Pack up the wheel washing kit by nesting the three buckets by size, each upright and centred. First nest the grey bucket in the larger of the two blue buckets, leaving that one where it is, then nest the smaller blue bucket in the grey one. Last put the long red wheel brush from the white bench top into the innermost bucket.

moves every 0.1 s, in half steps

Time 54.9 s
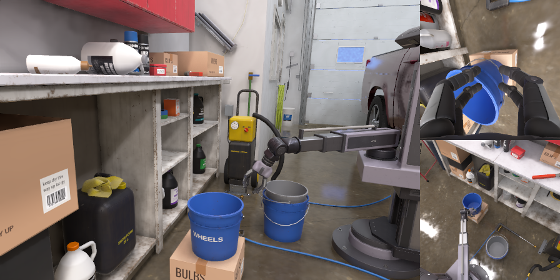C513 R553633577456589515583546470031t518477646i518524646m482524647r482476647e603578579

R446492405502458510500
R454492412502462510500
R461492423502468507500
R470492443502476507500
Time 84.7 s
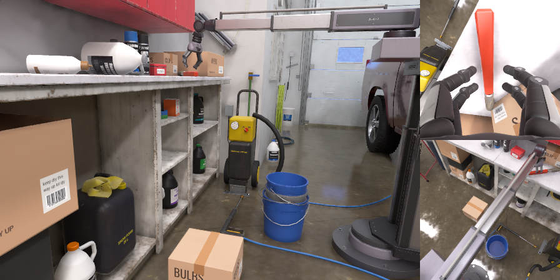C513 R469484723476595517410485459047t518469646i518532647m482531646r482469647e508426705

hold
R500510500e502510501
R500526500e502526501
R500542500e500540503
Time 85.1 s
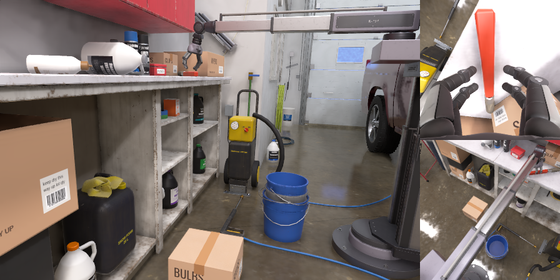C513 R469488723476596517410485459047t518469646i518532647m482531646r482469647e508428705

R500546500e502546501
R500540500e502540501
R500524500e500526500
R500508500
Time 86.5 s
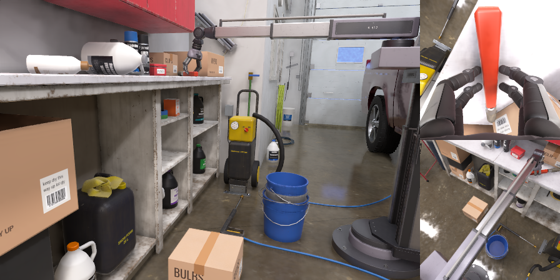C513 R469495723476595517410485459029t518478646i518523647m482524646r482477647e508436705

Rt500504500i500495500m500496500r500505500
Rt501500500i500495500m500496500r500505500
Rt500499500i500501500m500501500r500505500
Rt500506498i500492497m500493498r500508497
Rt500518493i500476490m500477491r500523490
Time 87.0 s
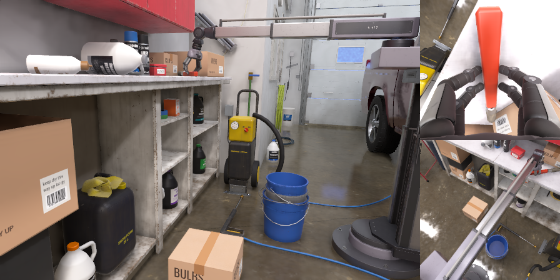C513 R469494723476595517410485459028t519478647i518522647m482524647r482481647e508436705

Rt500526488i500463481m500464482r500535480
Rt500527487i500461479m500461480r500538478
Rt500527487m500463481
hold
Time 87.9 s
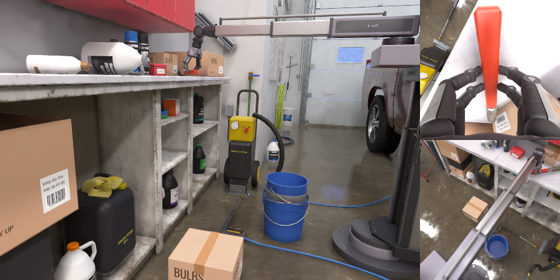C513 R469491723476596517410485459022t518481646i518519646m482521645r482482646e508433706

R500468500e502468501
R500484500
hold
hold
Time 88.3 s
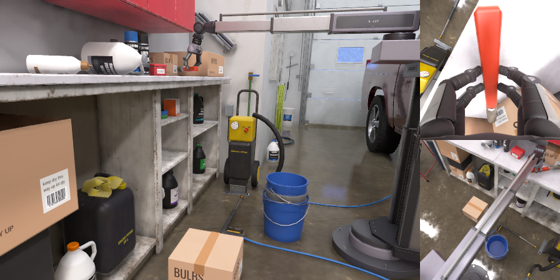C513 R469487723476596517410485459022t518481646i518519646m482521645r482482646e508428706

hold
hold
R517500496
R535500490
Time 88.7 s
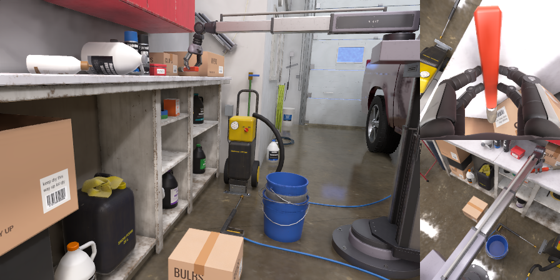C513 R471487723476596517410485459022t518481646i518519646m482521645r482482646e509428705

R558498481
R574498474
R594500469
R602500466
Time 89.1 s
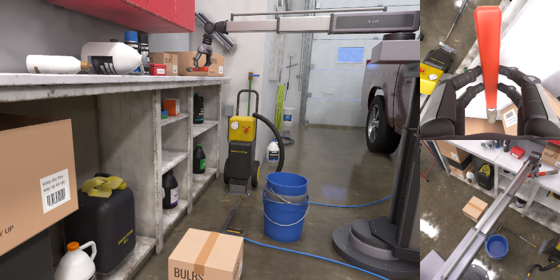C513 R488487717476595517410484459022t518481646i518519646m482521645r482482646e524428700

R607500462
R609500461
R609500464
R609500464
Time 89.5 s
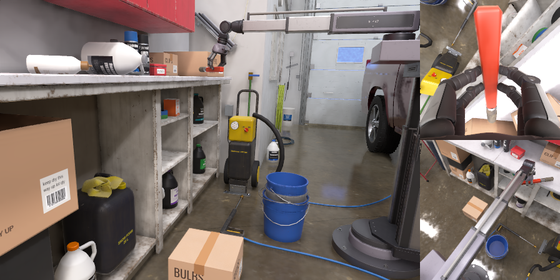C513 R508487710476595517410484459022t518481646i518519646m482521645r482482646e547428692

R607500462
R605500463
R607504462493500496500
R606506464485502493500
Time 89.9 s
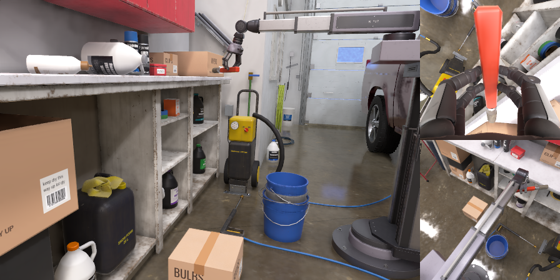C513 R534488701477596514410484460022t518481646i518519646m482521645r482482646e570428685

R605508465478504492500
R603508464474504491500
R607508462471504488500
R606504464469504487500
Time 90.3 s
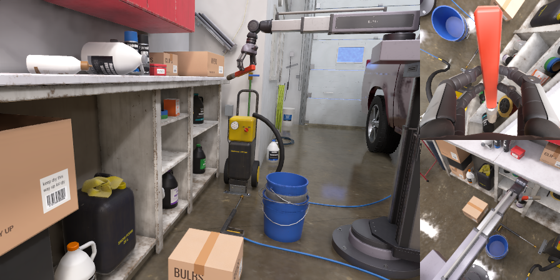C513 R554489694483599499408483465022t518481646i518519646m482521645r482482646e588428686

R606500464468504486500
R603494464468504486500
R605488465468504486500
R605486465469504487500
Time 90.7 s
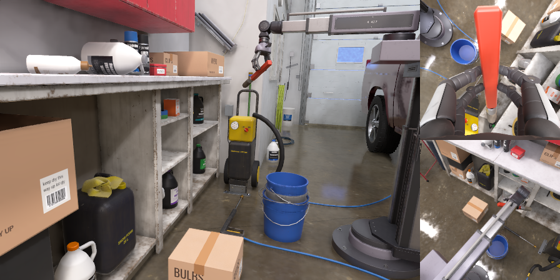C513 R579487684493596473405485472022t518481646i518519646m482521645r482482646e605428691

R605482465471506488500
R606480464472504490500
R605480465475504489500
R603480464475504489500
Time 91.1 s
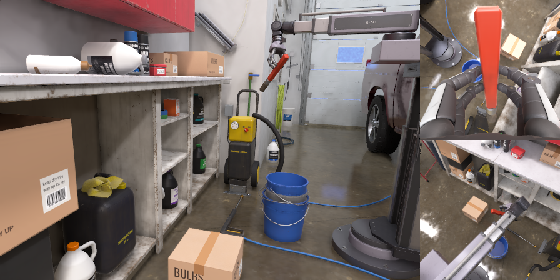C513 R602483676498589455403488479022t518481646i518519646m482521645r482482646e623428693

R603480464476502491500
R601480464481502492500
R594482466485502493500
R581484472488502495500
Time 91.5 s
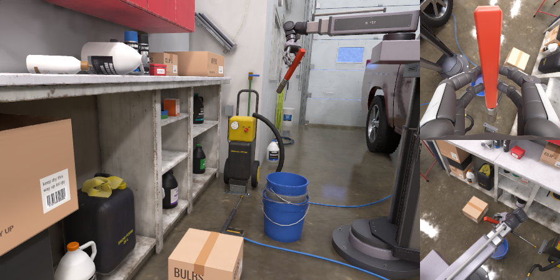C513 R621479669502583444402490482022t518481646i518519646m482521645r482482646e641428691

R562490479493500496500
R543494484494500498500
R519498493
R507500498
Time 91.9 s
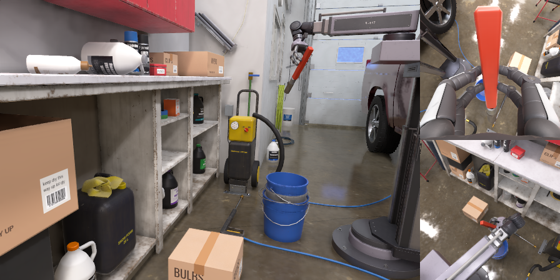C513 R630478666503580440402490483022t518481646i518519646m482521645r482482646e650429689

hold
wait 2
R500506500
R500514500e499514502
R500522500e499522502
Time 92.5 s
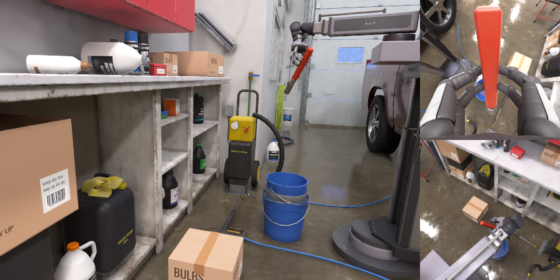C513 R631479665503580440402491483022t518481646i518519646m482521645r482482646e650430689

R499528502e499528502
R499534502e499534502
R500542500e500540500
R501546498e501544498
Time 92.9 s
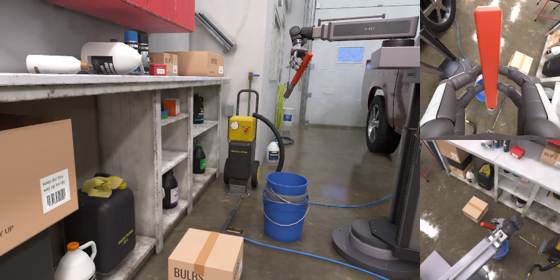C513 R630486666503580440402491483022t518481646i518519646m482521645r482482646e650437689

R500552500e501546496
R500560500e501546493
R500558500e501546496
R500554500t500528486i500463480m500464482r500537479e501546498
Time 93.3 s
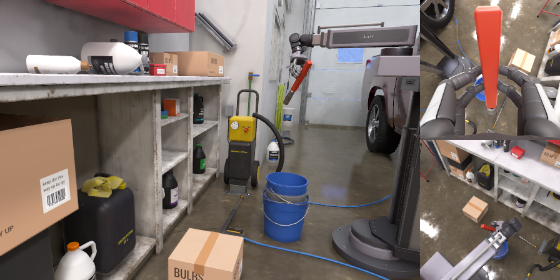C513 R630496666503581442402491482022t518481646i518519646m482521645r482482646e650447688

R500550500e499544502
R500554500e500544500
R500552500e500544500
R500552500e500544500
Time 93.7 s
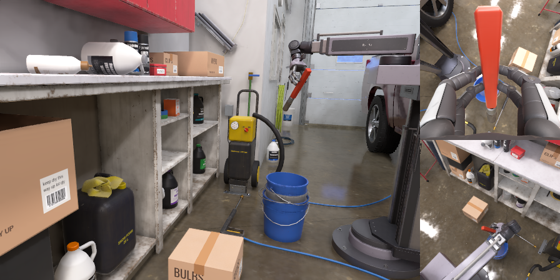C513 R630507666503581442402491482022t518481646i518519646m482521645r482482646e650457689

R500552500e500544500
R500552500e500546500
R500552500e500546500
R502552501e500544500
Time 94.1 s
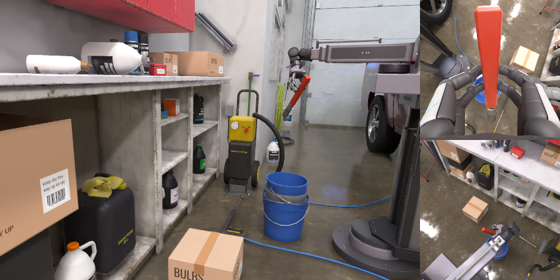C513 R630517666503581442402491482022t518481646i518519646m482521645r482482646e650467689

R502554501e500546500
R500554500e498544499
R500554500e498544499
R500552500e499544502
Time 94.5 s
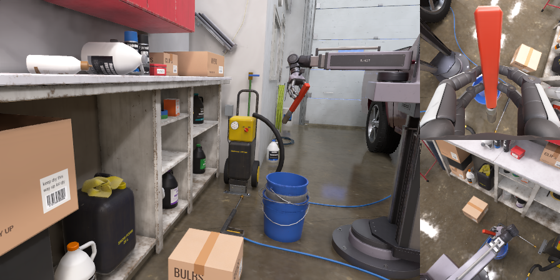C513 R631527666503581442402491482022t518481646i518520646m482521645r482482646e650477689

R500552500e499544502
R500552500e498544499
R500552500e498544499
R500552500e500544500
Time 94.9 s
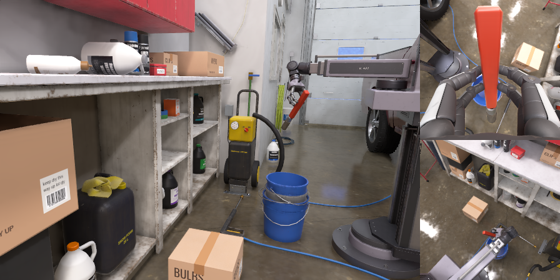C513 R631537666503581442402491482022t518481646i518520646m482521645r482482646e650487689

R499556502e498546499
R500554500e498546499
R500554500e498546499
R500552500e500544500
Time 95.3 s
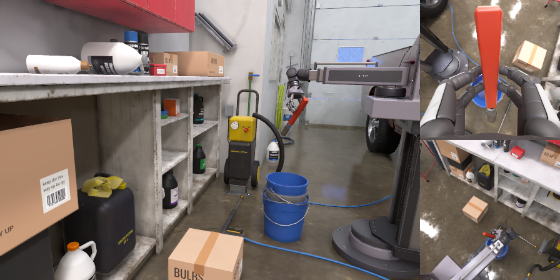C513 R631547666503581442402491482022t518481646i518520646m482521645r482482646e650497689

R500552500e500546500
R500554500e500546500
R500554500e500544500
R500552500e500546500
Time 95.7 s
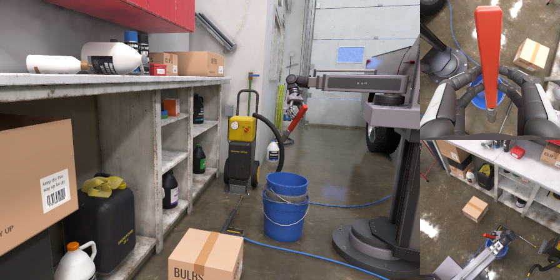C513 R631557666503581442402491482022t518481646i518519646m482521645r482482646e650507689

R500552500e500546500
R500552500e500544500
R500548500e499546502
R500540500e498544506
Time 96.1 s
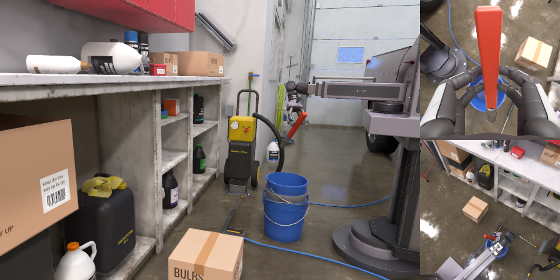C513 R631566666503581442402491482022t518481646i518520646m482521645r482482646e650517689

R500532500e499536504
R500524500e499524502
R500514500e499514502
Re499506502
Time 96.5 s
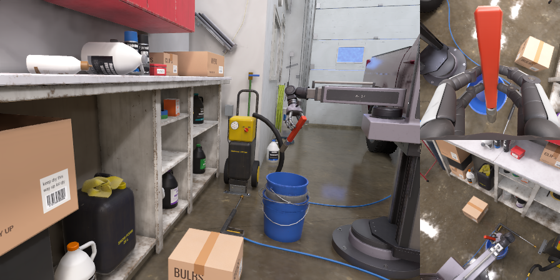C513 R630572665503580440402490483022t518481646i518520646m482521645r482482646e650523689

hold
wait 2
R500502500
R500506500
R500512500e499512502
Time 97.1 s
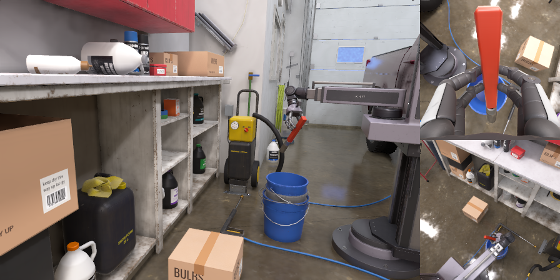C513 R630572665503580440402491483022t518481646i518520646m482521645r482482646e650523689

R500520500e499520502
R500526500e499526502
R500532500e499534502
R500538500e500538500
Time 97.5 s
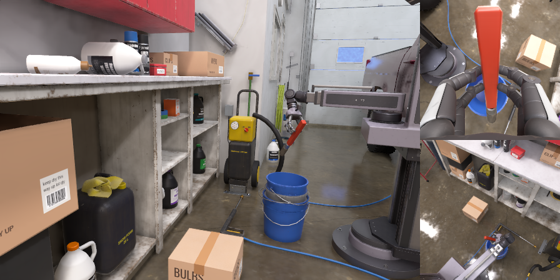C513 R630578665503580440402490483022t518481646i518520646m482521645r482482646e650528689

R502546501e500542500
R502552501e500544497
R500558500e500546494
R500554500e498544496
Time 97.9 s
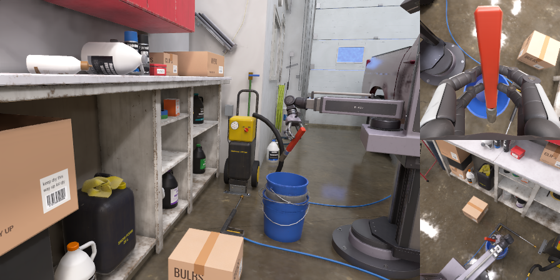C513 R631589666503581442402491482022t518481646i518520646m482521645r482482646e650538689

R500552500e498544499
R499552502e498544499
R500554500e498544499
R500554500e498544499
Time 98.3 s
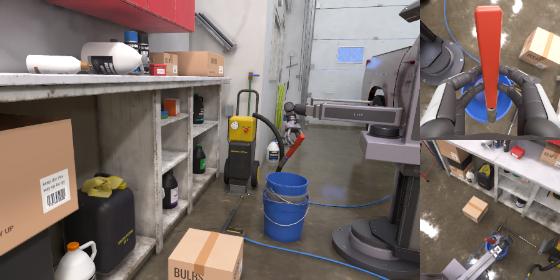C513 R631599666503581442402491482022t518481646i518520646m482521645r482482646e650548689

R500552500e500544500
R500552500e500546500
R500552500e500546500
R500552500e498544499
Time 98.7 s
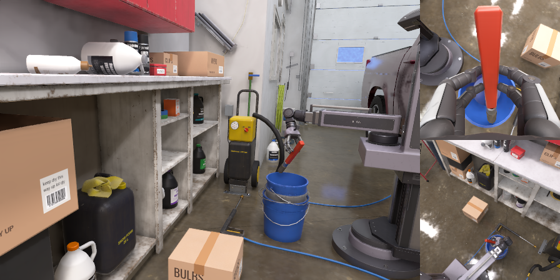C513 R631609666503581442402491482022t518481646i518520646m482521645r482482646e650558689

R500554500e498544499
R500554500e498546499
R500554500e498546499
R500554500e498544499
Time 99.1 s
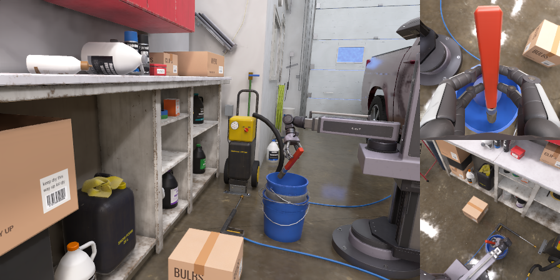C513 R631619666503581442402491482022t518481646i518520646m482521645r482482646e650568689

R500552500e500546500
R500552500e499544502
R500552500e500544500
R500554500e500546500
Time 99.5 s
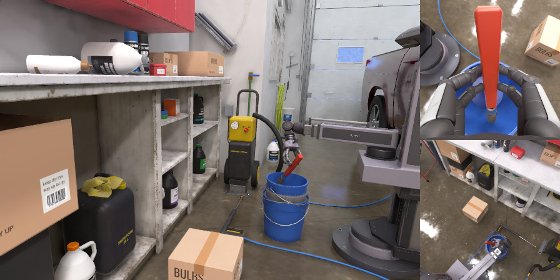C513 R631629666503581442402491482022t518481646i518520646m482521645r482482646e650578689

R500552500e500544500
R500552500e500544500
R500554500e498544499
R500552500e500546500
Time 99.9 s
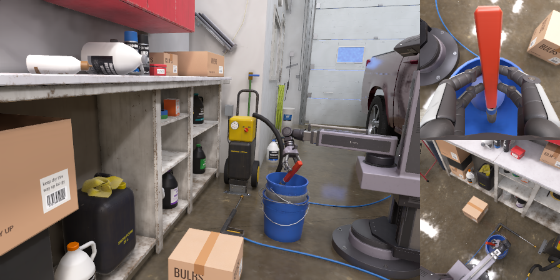C513 R631639666503581442402491482022t518481646i518520646m482521645r482482646e650588689

R500552500e500544500
R499554502e500546500
R500552500e500544500
R500552500e500544500
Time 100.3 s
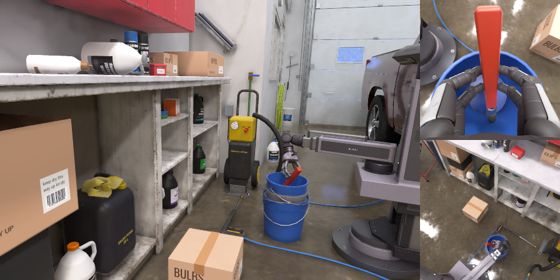C513 R631649666503581442402491482022t518481646i518520646m482521645r482482646e650598689

R500554500e500546500
R500552500e500544500
R500552500e500544500
R500548500e499544502
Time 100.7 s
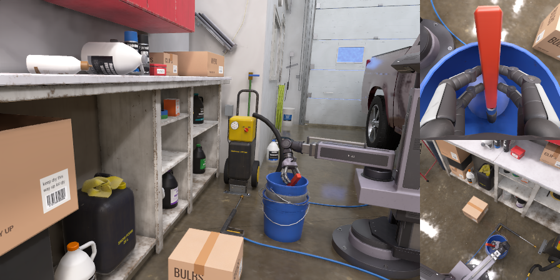C513 R631658666503581442402491482022t518481646i518520646m482521645r482482646e650608689

R500544500e499546504
R500538500e499542504
R502528501e500530503
R502516501e499518502
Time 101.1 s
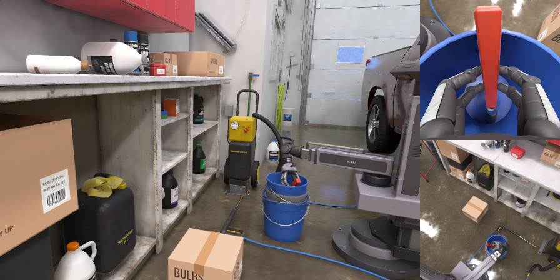C513 R631666666503580440402490483022t518481646i518519646m482521645r482482646e650616689

R500510500e500510500
hold
hold
hold
Rt500519491i500474489m500475490r500525488
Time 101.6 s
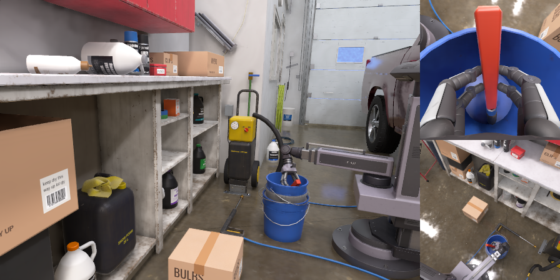C513 R631667666503581441402490483022t518481646i518520646m482521645r482482646e650618689

Rt500505498i500493498m500494498r500507498
Rt500499500i500501500m500501500r500499500
Rt500499500i500501500m500501500r500499500
Rt500498500i500501500m500501500r500499500
Rt500498500i500501500m500501500r500498500
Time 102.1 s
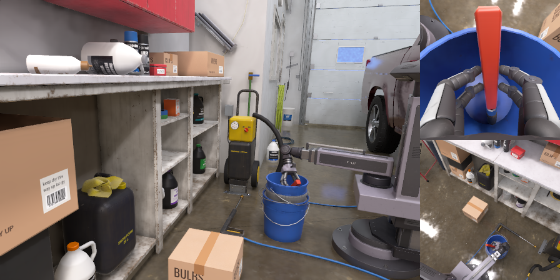C513 R631667666503580441402490483028t518478646i518522647m482523646r482480646e650618689

Rt500493500i500507500m500506500r500491500
Rt500488500i500513500m500513500r500484500
Rt500486500i500514500m500515501r500484500
Rm500509501
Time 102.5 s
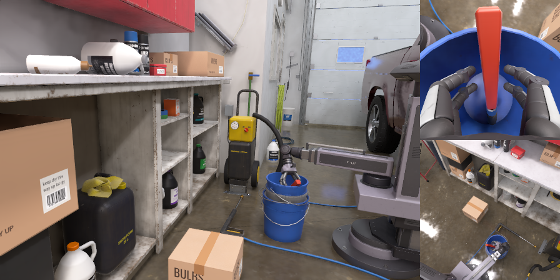C513 R631667666503580440402491483053t518465646i518534647m482536646r482465646e650618689

Rr500495500
hold
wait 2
R500498500
R500492500
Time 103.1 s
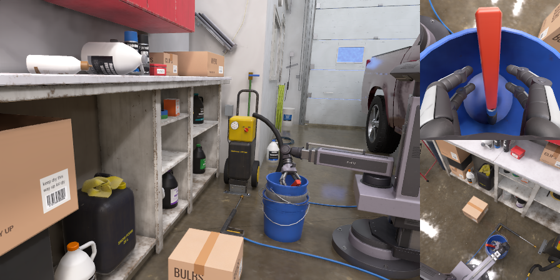C513 R631667666503580440402491483059t518462646i518537647m482538647r482462646e650617689

R500482500e499482502
R500470500e499472502
R500460500e499462502
R500450500e499456504
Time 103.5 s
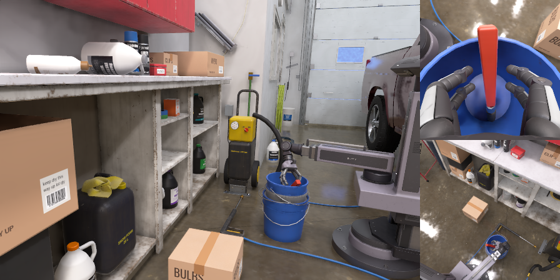C513 R631660666503580440402490483059t518462646i518537647m482538647r482462646e650612689

R500442500e499454507
R500440500e499454507
R500446500e499456504
R500446500e499454502
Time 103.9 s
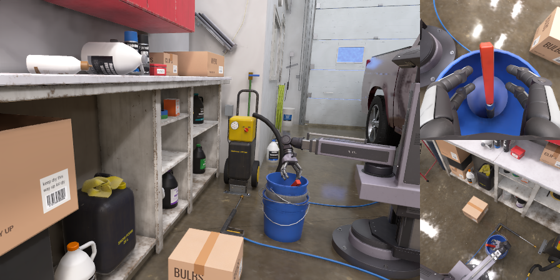C513 R631649666503579439402490483059t518462646i518537647m482538647r482462646e650602690

R500446500e499454502
R500448500e499456502
R500446500e499454502
R498448499e499456502
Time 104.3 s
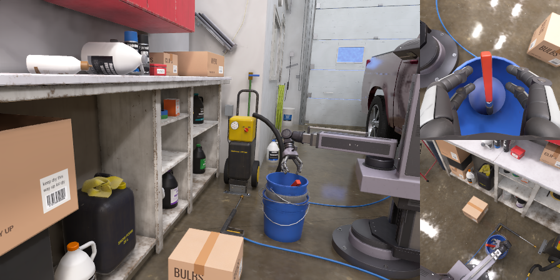C513 R631639666503579439402490483059t518462646i518537647m482538647r482462646e650592690

R500444500e497454503
R500448500e499456502
R500448500e499456502
R500446500e499454502
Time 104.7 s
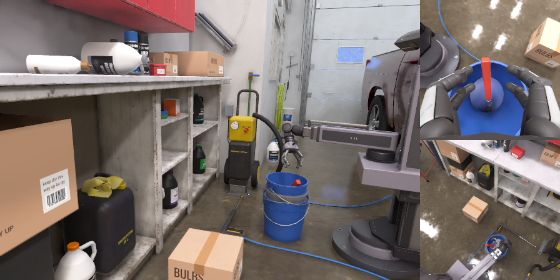C513 R631629666503579439402490483059t518462646i518537647m482538647r482462646e650582690

R500448500e499456502
R500446500e499454502
R500450500e498454499
R500460500e500456494
